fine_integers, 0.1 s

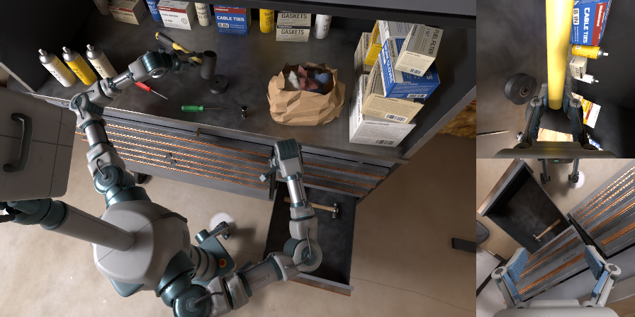R 519 -55 1110, 0 0 -100, 0 100 0, 96. L 553 496 1284, 84 8 -54, 54 9 84, 22. Base. Camera 201 -315 2127, 21 38 -90, 78 -62 -8
51912,-5476,111037,13,31411,-22,9600,55278,49552,128430,15198,17273,9086,2225,0,0,0

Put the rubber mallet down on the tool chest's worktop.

51929,-5519,111019,12,31412,-13,9600,54508,50152,128021,16613,17738,7753,0,-7,-22,1
